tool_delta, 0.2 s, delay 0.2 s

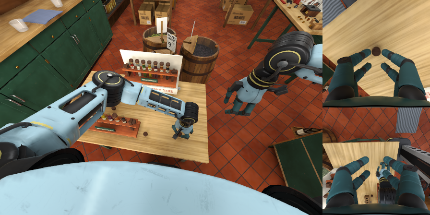R 269 374 224, 0 100 0, -17 0 -98, 30, tips 19 -23 131, 19 23 131, -19 23 131, -19 -23 131. L 111 620 208, 0 100 0, -78 0 63, 22, tips 18 19 131, 19 -19 131, -19 -19 131, -19 19 131. Base. Head 9 59. Camera 685, 0 86 51, 100 0 0

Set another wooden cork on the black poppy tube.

R500500500500500500499t500500500i500500500m500499499r500500499 L502500532501500501487t500494500i500508500m500508500r500492500 B500500500 E501500
